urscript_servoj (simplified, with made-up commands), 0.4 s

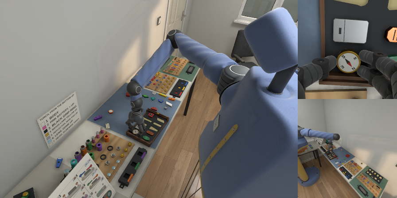R joints 87 64 -121 122 -61 -18 -14, 526 -398 855, 0 1 -100, -92 38 0, 36, tips 0 -30 176, 15 29 178, -15 29 178. Torso joints 843. Base. Camera 383 504 1901, 6 -77 -63, -99 -14 7
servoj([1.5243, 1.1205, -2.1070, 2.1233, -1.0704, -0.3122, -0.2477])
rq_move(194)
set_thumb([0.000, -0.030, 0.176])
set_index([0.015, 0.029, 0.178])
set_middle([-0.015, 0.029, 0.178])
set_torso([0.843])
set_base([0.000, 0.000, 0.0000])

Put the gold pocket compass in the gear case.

servoj([1.5240, 1.1172, -2.1080, 2.1242, -1.0728, -0.3201, -0.2428])
rq_move(178)
set_thumb([0.000, -0.035, 0.176])
set_index([0.015, 0.035, 0.178])
set_middle([-0.015, 0.034, 0.178])
set_base([0.000, 0.000, -0.0001])
